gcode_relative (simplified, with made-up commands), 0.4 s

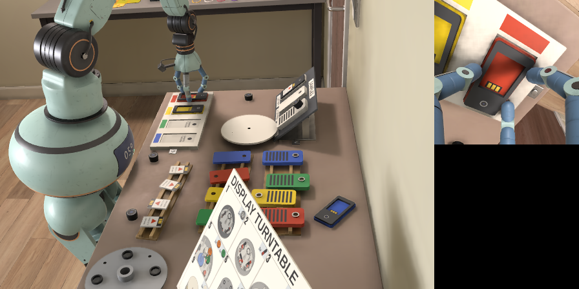R 198 400 30, 0 -1 -100, -1 100 -1, 56, tips 0 -41 147, 28 18 146, -28 18 146. Base. Camera 564 -1160 803, -16 83 -53, 99 13 -10

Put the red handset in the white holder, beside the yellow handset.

G91 G1 X0.0 Y0.3 Z-1.5 A0.0 B-0.5 C0.0 S53.2
M100 (thumb) 0.0 -8.3 1.9
M100 (index) -0.6 6.4 1.0
M100 (middle) 1.1 5.8 0.8
